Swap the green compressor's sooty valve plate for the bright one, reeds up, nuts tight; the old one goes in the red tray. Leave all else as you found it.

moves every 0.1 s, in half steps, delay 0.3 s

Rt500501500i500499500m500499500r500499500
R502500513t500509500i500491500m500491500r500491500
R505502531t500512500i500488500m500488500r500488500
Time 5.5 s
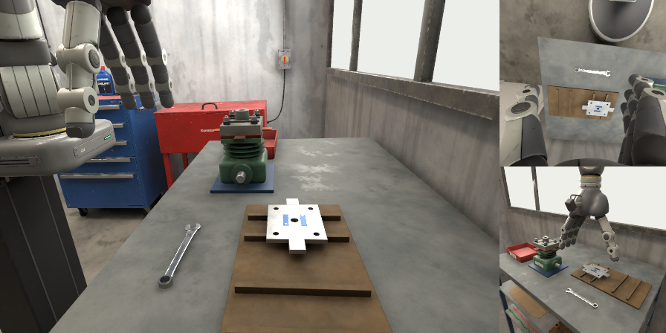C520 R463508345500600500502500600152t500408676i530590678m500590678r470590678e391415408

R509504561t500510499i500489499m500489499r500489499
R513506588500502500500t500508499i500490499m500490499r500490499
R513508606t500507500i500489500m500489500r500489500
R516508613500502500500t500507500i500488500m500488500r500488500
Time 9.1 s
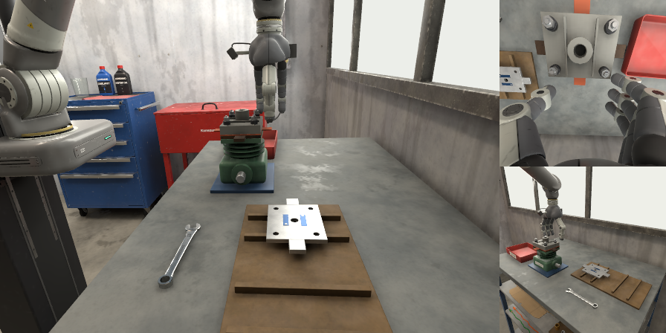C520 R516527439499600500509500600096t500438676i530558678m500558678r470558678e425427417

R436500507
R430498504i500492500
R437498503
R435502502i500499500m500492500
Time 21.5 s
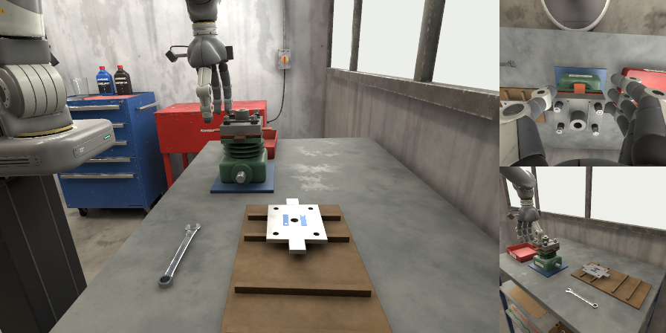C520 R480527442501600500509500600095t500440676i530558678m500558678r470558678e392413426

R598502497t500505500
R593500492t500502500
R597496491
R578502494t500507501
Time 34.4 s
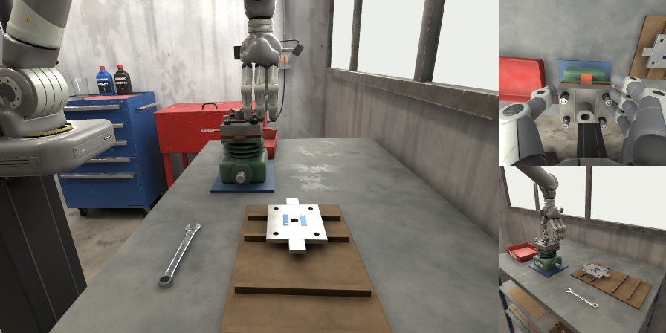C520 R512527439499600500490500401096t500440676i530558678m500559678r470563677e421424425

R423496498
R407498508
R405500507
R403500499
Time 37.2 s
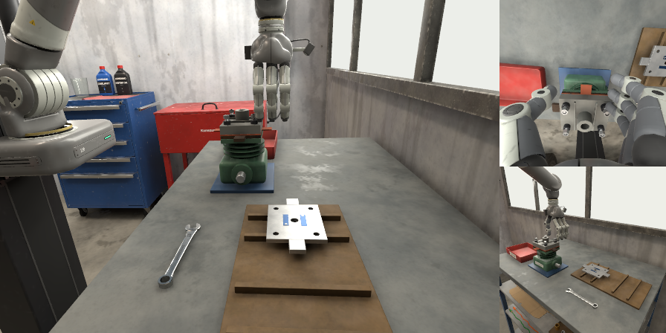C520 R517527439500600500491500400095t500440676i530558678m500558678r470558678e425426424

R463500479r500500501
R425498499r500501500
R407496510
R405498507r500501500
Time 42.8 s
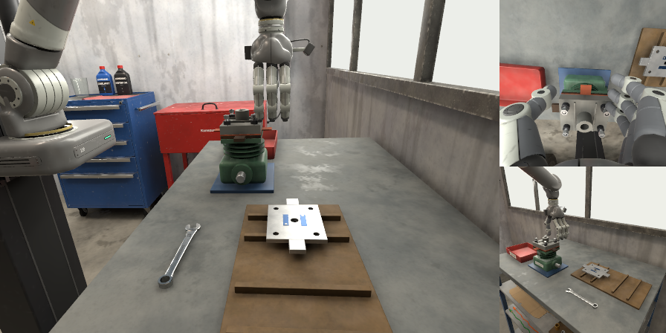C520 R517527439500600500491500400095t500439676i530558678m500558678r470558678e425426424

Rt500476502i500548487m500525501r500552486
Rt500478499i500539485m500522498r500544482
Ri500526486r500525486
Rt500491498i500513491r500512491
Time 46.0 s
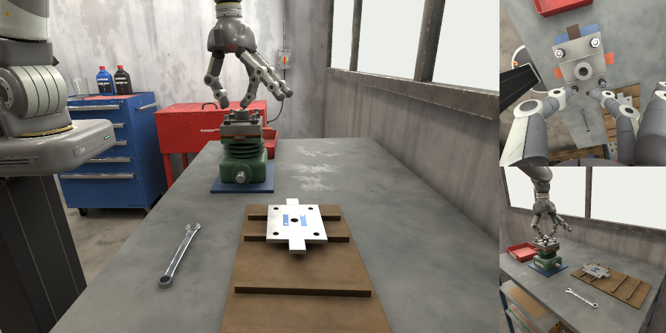C520 R494519430500600500593499463029t500470676i530625657m500522678r470624657e401416422

R485508493500476500500t500501501i500503497m500503502r500501500
R492504497500488500500t500499502m500508503r500502498
Rt500497502
hold
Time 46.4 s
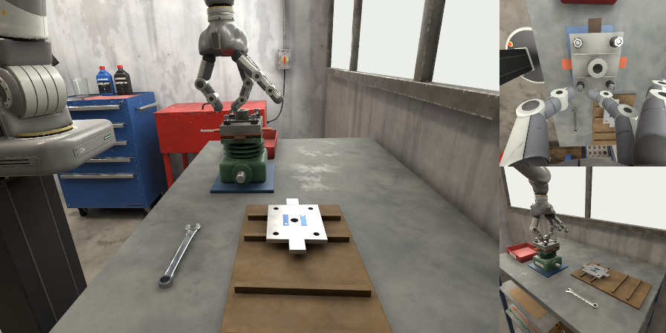C520 R489521429501600500599499487015t500476674i530620661m500514675r470623659e398414422

Ri500501499
R500506500
R500516500e510504488
R500522500500500502500
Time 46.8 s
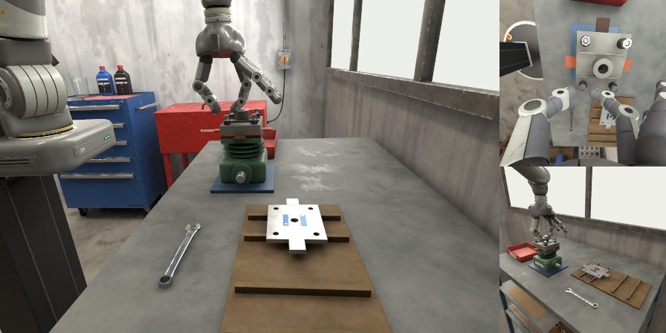C520 R488522428501600500600499492023t500476676i530624657m500522678r470624657e397414423

R500522498
R500518502
hold
hold
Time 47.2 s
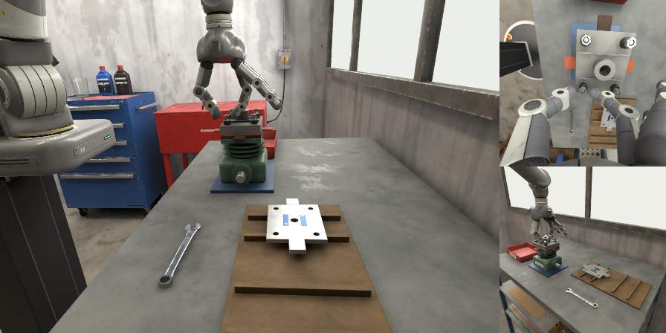C520 R488525428500600500600500492023t500476676i530624657m500522678r470624657e399415421

hold
Rt500505500m500495500
hold
Rt500506500m500495500
Rt500505500m500495500
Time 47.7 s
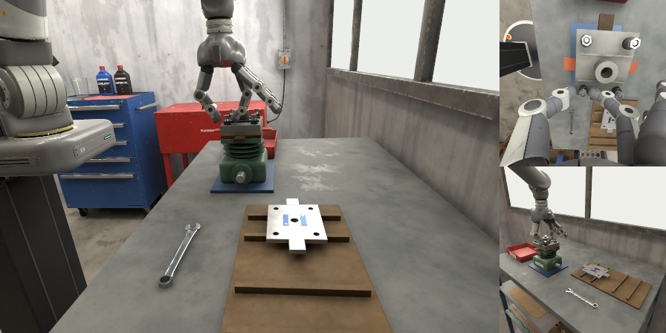C520 R488527428500600500600500492023t500476676i530624657m500522678r470624657e400415420

Rt500503499i500499501m500495499r500499501
Rt500507497i500495505m500489495r500495504
Rt500511495i500493506m500483492r500493506
Ri500493506r500492506
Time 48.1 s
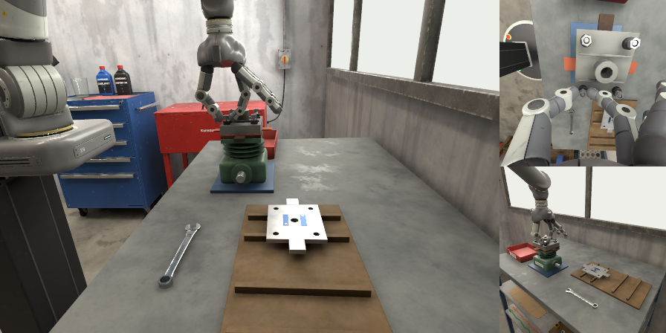C520 R488527429500600500600500492012t500481676i530624657m500517678r470624657e400415420

R500500500500496500500t500510496i500492506r500492506
R500496498500486500500i500492506r500492506
R500494498500476500500i500492506r500492505
R500496500500468500500i500492505r500492505
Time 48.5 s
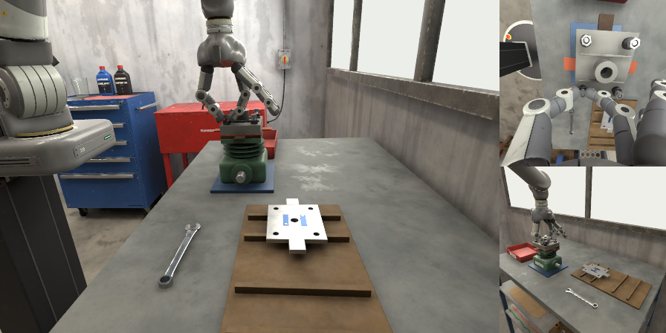C520 R488527428500600500600500492008t500483675i530618662m500514677r470618662e400415420

R500498500500462500500i500492505r500492505
R500498500500458500500r500492505
R500496500500464500500i500494503r500492504
R500494500500482500500r500492504
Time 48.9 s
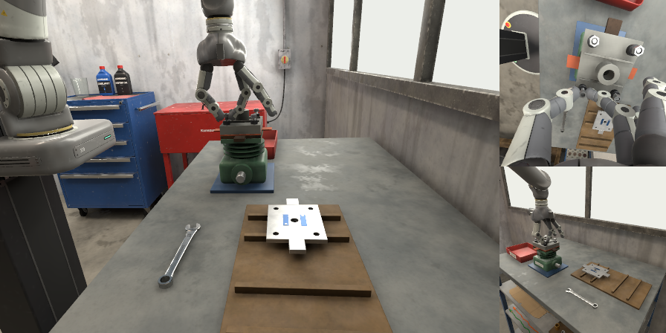C520 R488526428500600500600500509008t500483675i530609669m500514677r470608669e399415420

R500492500
R500488500i500496502r500496502
R501482494500506500500
R503478484500520500500
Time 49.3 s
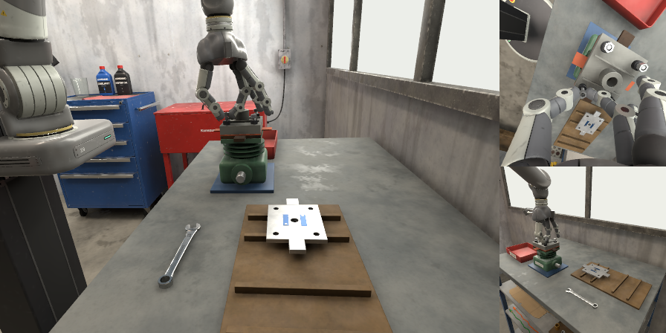C520 R488525428500600500594500533008t500483675i530601674m500514677r470598674e399415420

R508486465500544500500i500497501
R519508438500576500500
R524534421502596500500
R523556417500600500500
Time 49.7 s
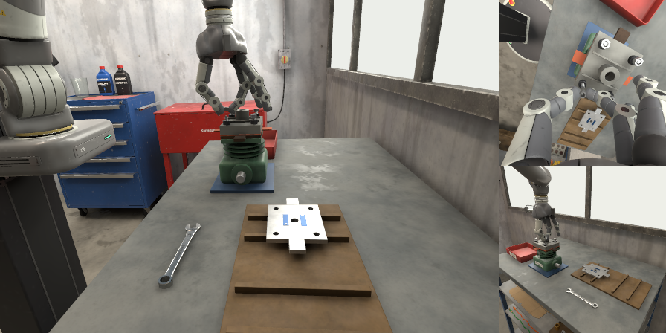C520 R489522427500600500596500527008t500483675i530597675m500514677r470595676e398415420

R523566419500600500500
R522574421500602498500
R523580417498604498500
R523580417498602500500e553536465
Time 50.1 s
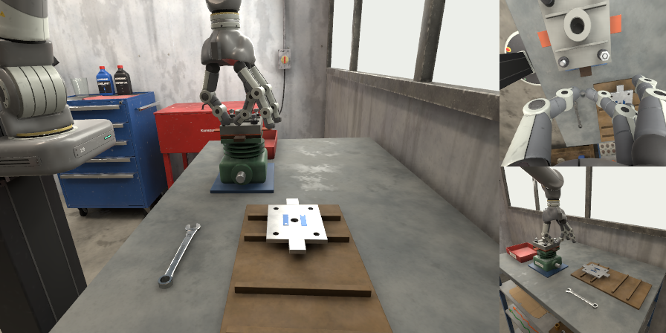C520 R493528411500600500592501460008t500483675i530595676m500514677r470595676e404417416

R522580423498598500500e553538465
R521578427498592498500
R518566436498580498500
R512546455498556498500
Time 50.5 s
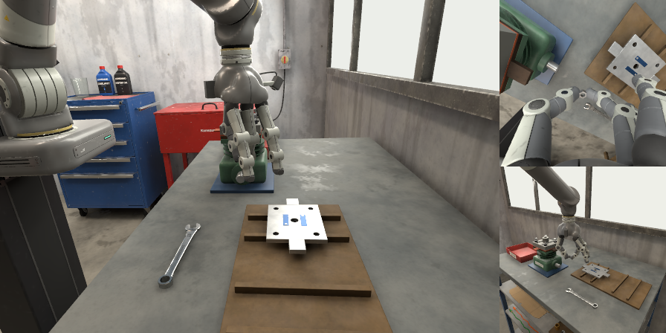C520 R498545393499600500536501407008t500483675i530595676m500514677r470595676e416424408

R509526475498532498500
R504510491
hold
R500498502500500500500
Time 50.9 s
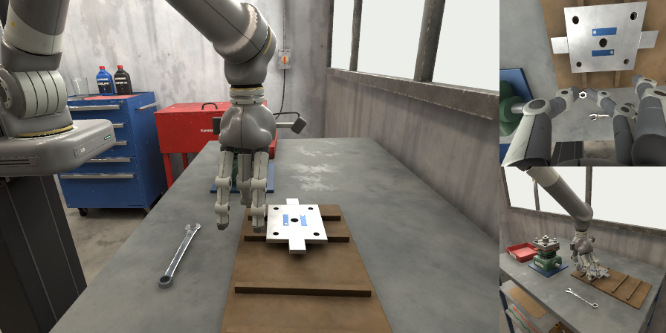C520 R502560379499600500477500403008t500483675i530595676m500514677r470595676e427432403

hold
R500500500
R500504500
R498514502
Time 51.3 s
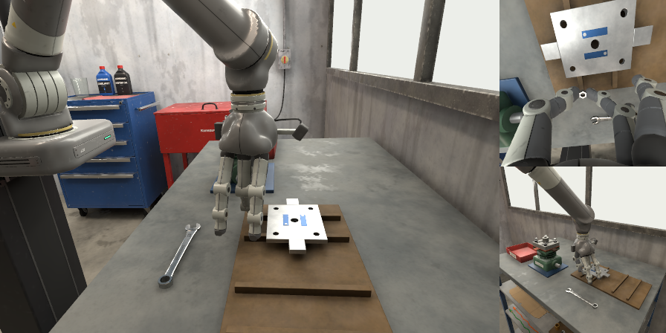C520 R503561378500600500471500404008t500483675i530595676m500514677r470595676e428433403

R495522503
R498522502
R498516502
R500508502
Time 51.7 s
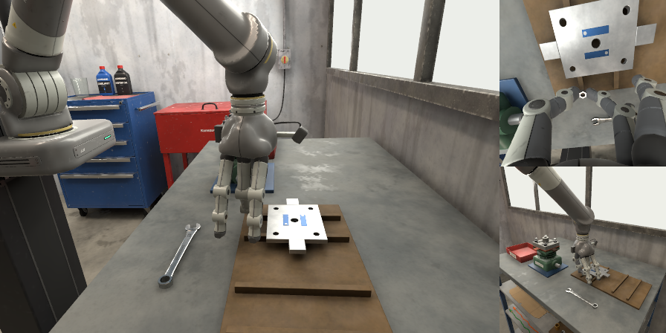C520 R502563378500600500471500404008t500483675i530595676m500514677r470595676e428433403

R500502500
hold
hold
R500500500t500506498m500490497
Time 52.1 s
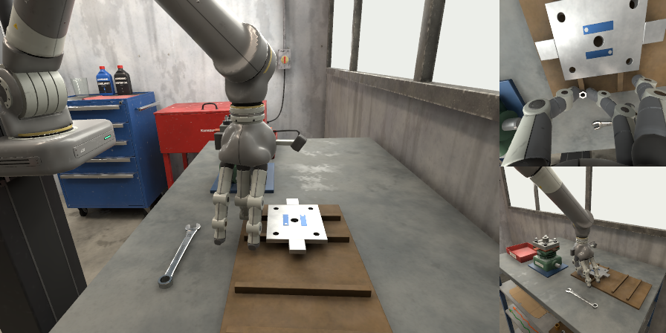C520 R502566378500600500471500404008t500483675i530595676m500514677r470595676e429435402

Rt500501500m500498500
Rt500499500m500501500
R500498500t500497500m500502499
R500484500t500496499m500503499
R500466502500498500500t500496500m500503500
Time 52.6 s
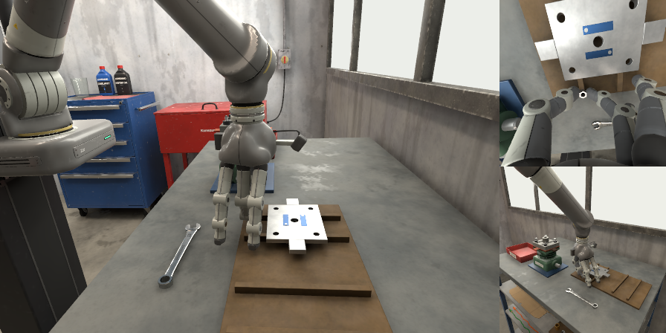C520 R502566378500600500471500404009t500483675i530595676m500515678r470595676e430435402

R500452512500486500500i500507497m500503500r500507497
R501444527500468500500t500497501i500517491m500503501r500518490
R503434549500438500500i500519489r500520489
R506422570500412500500i500516489r500518488
